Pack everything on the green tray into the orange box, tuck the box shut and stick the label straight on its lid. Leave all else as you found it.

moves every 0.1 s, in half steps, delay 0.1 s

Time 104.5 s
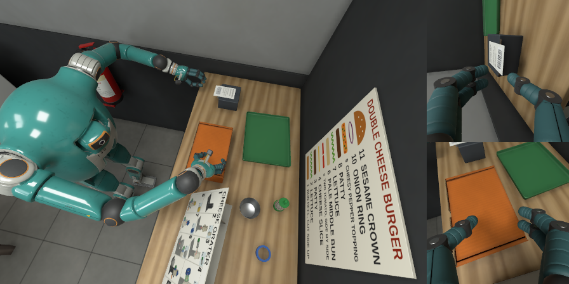C562 R508690332535568564588500452062t500460645i512539647m488539646e424685278 L494705449591537480464593508028t500523646i512478646m488478646e375692491

L538540493
L538534491
L540524489
L538512491
L535506493
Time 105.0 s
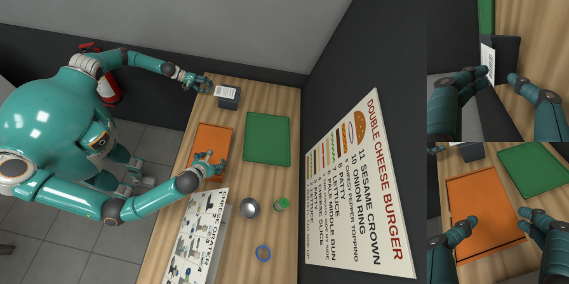C562 R508690332535568564588500452062t500460645i512539647m488539646e424684278 L505714446591537480464593508028t500523646i512478646m488478646e384698487

L529502495
L525500493
L515498496
hold
hold
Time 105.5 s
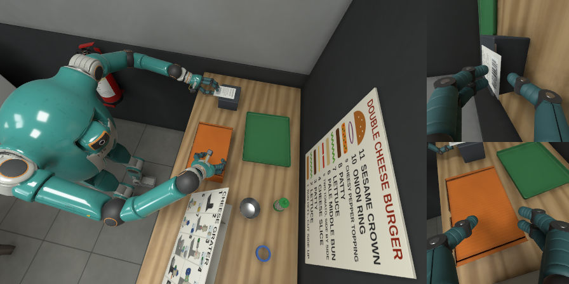C562 R509690332535568564588500452062t500460645i512539647m488539646e424684278 L511714445591537480464593508028t500523646i512478646m488478646e389698486

L500500500
Lt500495500i500503500m500504500
Li500504500m500505500
Lt500494500i500504500
Lt500494500i500504500m500505500
Lt500495500i500504500m500505500
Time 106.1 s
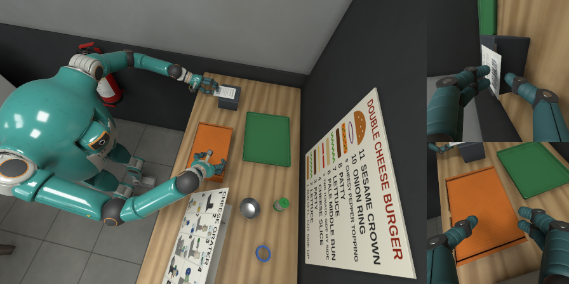C562 R508690332535568564588500452062t500460645i512539647m488539646e424685278 L511714445591537480464593508019t500518646i512482646m488482646e389699486

Lt500495500i500504500m500505500
Lt500495500i500504500m500505500
Lt500495500i500504500m500505500
Lt500495500i500504500m500505500
Lt500495500i500504500m500505500
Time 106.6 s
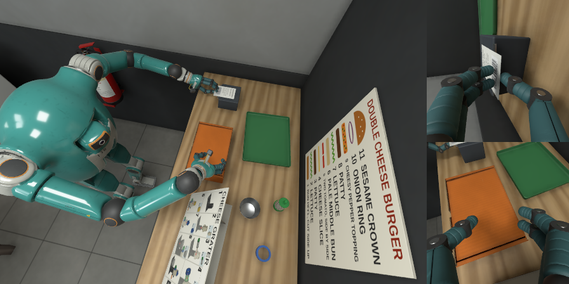C562 R508690332535568564588500452062t500460645i512539647m488539646e424685278 L511714445591537480464593508006t500511646i512487646m488488647e389699486

Lt500496500i500504500m500505500
Li500504501m500501500
Li500504500m500500499
Lt500497499i500501500m500503499
Lt500493497i500503498m500507498
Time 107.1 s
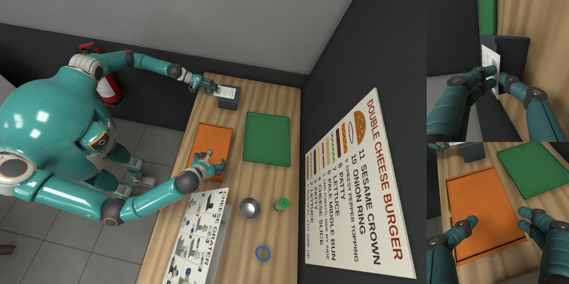C562 R508690332535568564588500452062t500460645i512539647m488539646e424685278 L511714445591537480464593508000t500508646i512491647m488491647e389699486

Lt500489495i500506497m500510497
Lt500488494i500508496m500511496
L504490499
L509478498
L509466498
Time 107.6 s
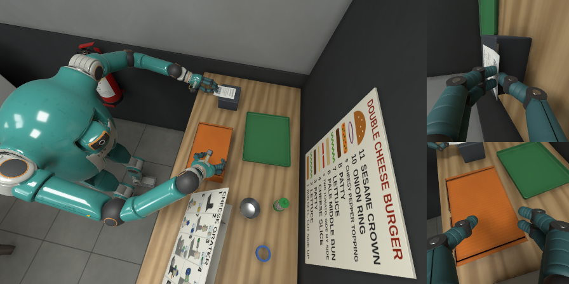C562 R508690332535568564588500452062t500460645i512539647m488539646e424685278 L511712445591537480464593508000t500506645i512492646m488492647e390698486

L503462500
L484458505m500509496
R500498500 L463460508
L450464511
L449464512
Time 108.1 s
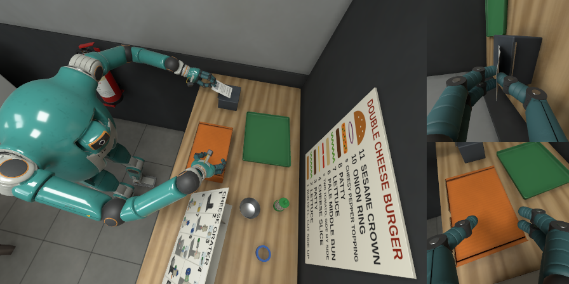C562 R509690332535568564588500452062t500460645i512539647m488539646e424684278 L505701446591537480464593508000t500505645i512492646m488493647e386691491

L444464513
L444464513
L453470511
L465480507
L482490503
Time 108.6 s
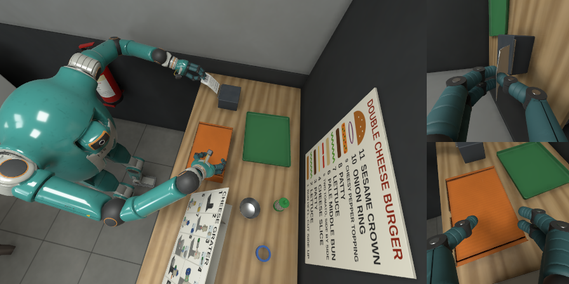C562 R508690332535568564588500452062t500460645i512539647m488539646e424684278 L492693449591537480464593508000t500505645i512492646m488493647e374685495

hold
hold
hold
Rt500504500i500496500m500496500 L507498480500500490500
Rt500505500i500495500m500495500 L513496455498502481500
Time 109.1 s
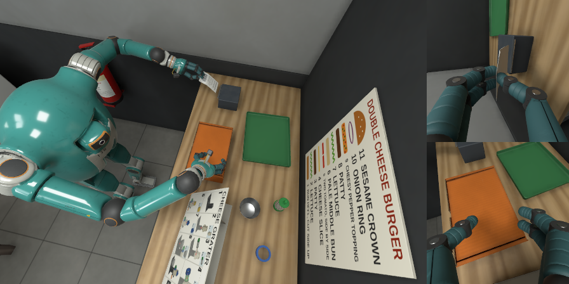C562 R508690332535568564588500452061t500461645i512539647m488538646e424684278 L492692448592535480466594508000t500505645i512492646m488493647e374687494

Rt500505500i500495500 L518496425497504477500
Rt500505500i500495500m500495500 L519496404498504474500
Rt500505500i500495500m500495500 L517500391497502480500
Rt500505500i500495500 L510504389497500487500
Rt500505500i500495500m500495500 L507504388497498492500
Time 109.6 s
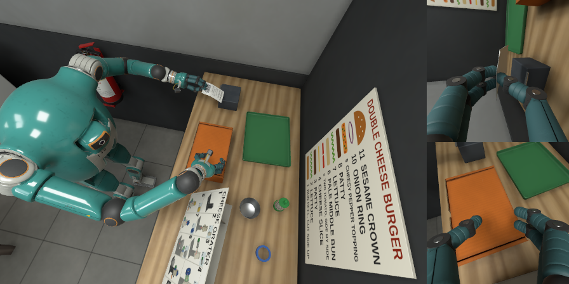C562 R509690332535569564588500452046t500468645i512531647m488531646e424684278 L496691423596517477484599506000t500505645i512492646m488493647e385712477

Rt500505500i500495500m500496500 L506502387496498495500
Rt500505500i500495500m500496500 L504496388499498498500
Rt500505500i500495500m500496500 L503492389500498500500
Rt500505500i500495500m500496500 L501488390501498502500
Rt500505500i500495500m500496500 L501486390504498505500
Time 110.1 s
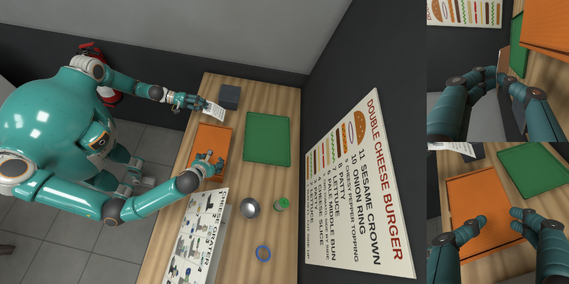C562 R509690332535569564588500452032t500476645i512524647m488526646e424684278 L497690393597514480486599504000t500505645i512492646m488493647e401726450

Rt500505500i500495500m500496500 L503484389505498509500e576504399
Rt500505500i500495500m500496500 L504486391504496515500e577492393
Rt500505500i500495500m500496500 L502490395501496522500e570482388
Rt500505500i500495500m500496500 L497494401501498527500t500491496i500508497
Rt500505500i500495500m500496500 L493498422501500524500
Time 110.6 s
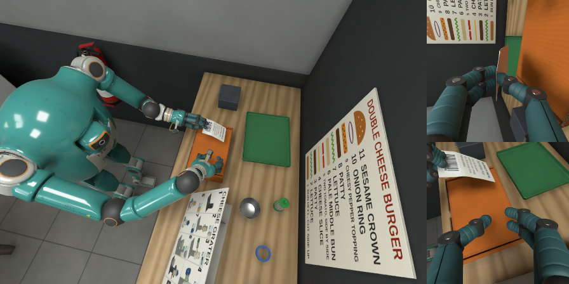C562 R509690332535568564588500452018t500483645i512517647m488520646e424684278 L498687365594530483471595506000t500505645i512492646m488493647e419724421

Rt500505500i500495500m500496500 L492500448501502517500
Rt500505500i500494500m500496500 L496500475
Rt500505500i500494500m500496500
Rt500505500i500494500m500496500
Rt500505500i500494499m500496500
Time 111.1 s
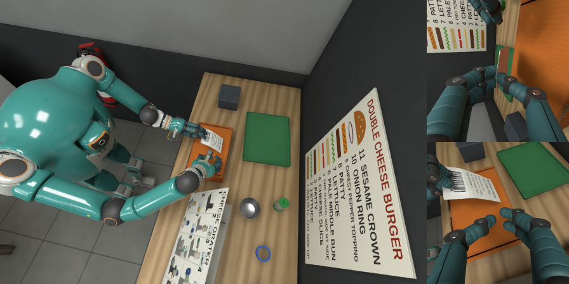C562 R509690332535568564588500452004t500490645i512509647m488514646e424684278 L497687358591537483464593507000t500505645i512492646m488493647e422721413

Rt500505500i500495499m500496500
Rt500503500i500496500m500496500
Ri500498500m500496500 L503508500
Rm500496500 L506524501501502502500
Rm500496500 L507538500501504502500
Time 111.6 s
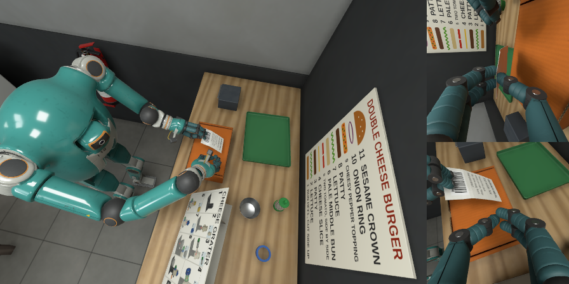C562 R509690332535568564588500452000t500494646i512505647m488509646e424684278 L497690358591537482463593507000t500505645i512492646m488493647e421722414

Rm500496500 L507544500500504500500
R502506509t500503499i500497499m500499500 L501542502500504500500
R507514525t500510495i500492496m500495497 L491536502
R510522543498500501500t500516492i500487494m500490495 L485532504500500503500
R513526553t500516491i500487494m500489495 L482528503500500507500
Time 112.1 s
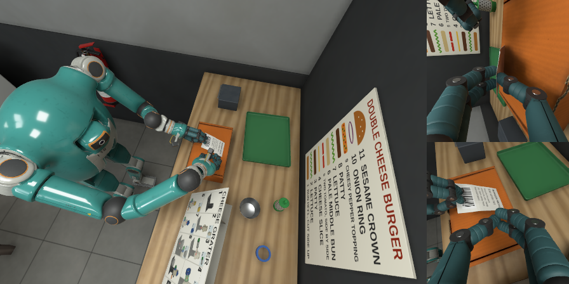C562 R510693337534569564588500452000t500497644i512503646m488505645e425684281 L496700358590538480463592508000t500505645i512492646m488493647e415726419

R517528558497502500500t500509495i500492496m500494497 L484524502503500513500
R517530558t500502499i500497499m500501500 L488522501503500518500e509496495
R513530553498500501500t500499500i500499500m500502501 L492518503505500519500
R511534544498500501500 L497514502504500515500
R510532535i500499499 L497506500503500510500
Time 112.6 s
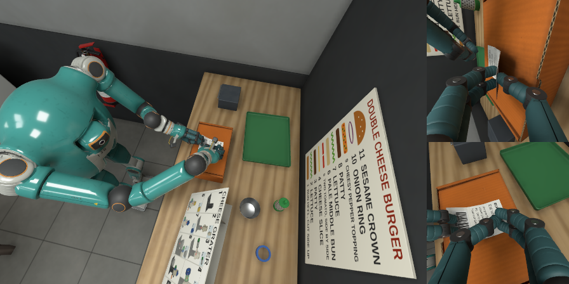C562 R514701352534570562588500452000t500496645i512504647m488506646e427684292 L494706359584551481450586511000t500505645i512492646m488493647e416726417

R506534521498500501500
R503532513
R500528507
R501518504
hold
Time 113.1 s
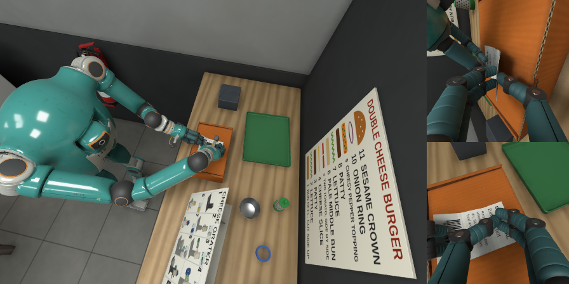C562 R515707355534570562588500452000t500496645i512504646m488505645e427685295 L493706359583553482449585512000t500505645i512492646m488493647e416725417

R498510501
hold
hold
Lt500496498i500504498m500505498
Lt500499500i500501500m500501500
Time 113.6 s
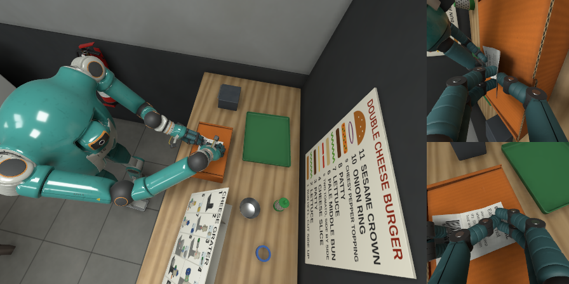C562 R515707355534570562588500452000t500496645i512504646m488505645e427685295 L493706359583553482448585512000t500505645i512492646m488493647e416726417

Lt500502500i500498500m500498500
Lt500503500i500497500m500497500
Lt500504500i500496500m500496500
Lt500510500i500492500m500493500
Lt500510500i500495500
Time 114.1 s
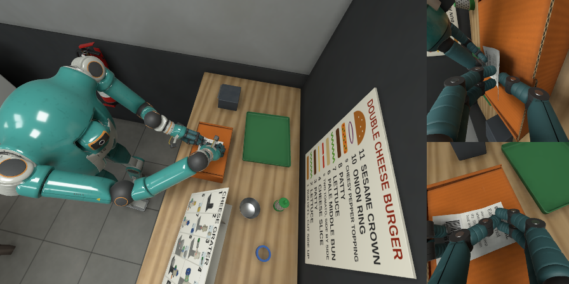C562 R515707355534570562588500452000t500496645i512504646m488505645e427685295 L493706359583553482448585512003t500509646i512489646m488490647e416726417

Lt500510499
hold
hold
L498498501t500501500
L497496502t500499500
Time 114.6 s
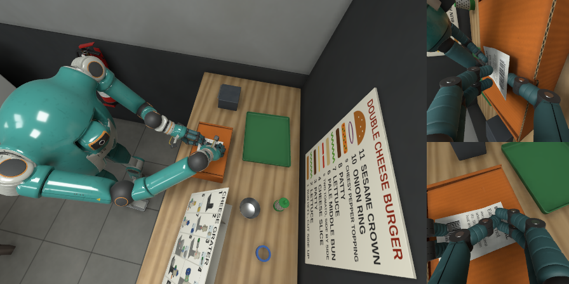C562 R515707355534570562588500452000t500496645i512504646m488505645e427685295 L493706359583553482449585512019t500521645i512485646m488485647e416726417

L494496502
L494498502t500498500
Rm500501501 L494498502t500497500
L494498502t500497500
Ri500498500 Lt500497499
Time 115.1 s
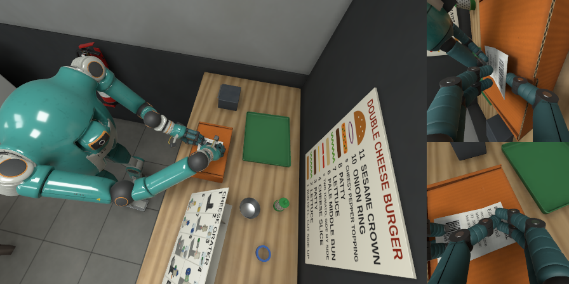C562 R515707355534570562588500452000t500496645i512504646m488505645e427685295 L493705359583553482449585512017t500519646i512485646m488485647e416726417

L494500502t500497499
L494498502
Ri500498499 L494498502
Rt500502499
L494500502
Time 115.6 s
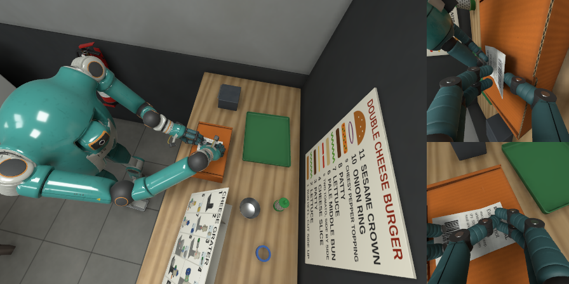C562 R515707355534570562588500452000t500496645i512504646m488504644e427685295 L492705359583553482449585512015t500517646i512485646m488485647e416726417

L493498500498500501500
hold
L493498500
hold
L494500502
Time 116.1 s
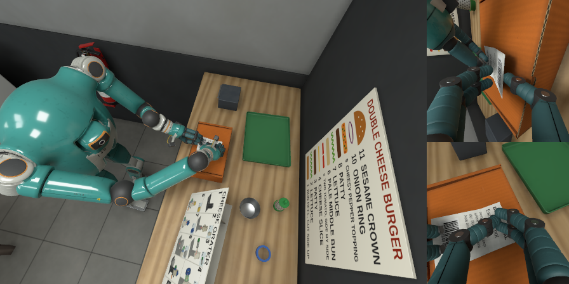C562 R515707356534571562588500452000t500495645i512503646m488503644e427686295 L491705359583553481448585511015t500517646i512485646m488485647e415726417

hold
L497500500t500501500
L498500501
L498500501
L498500501
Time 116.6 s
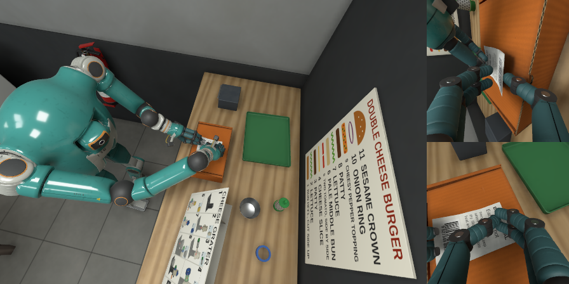C562 R515707356534571562588500452000t500495645i512503646m488503644e427685295 L490705360583553481448585511015t500517645i512485646m488485647e415726417

hold
hold
hold
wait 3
L503502500
hold
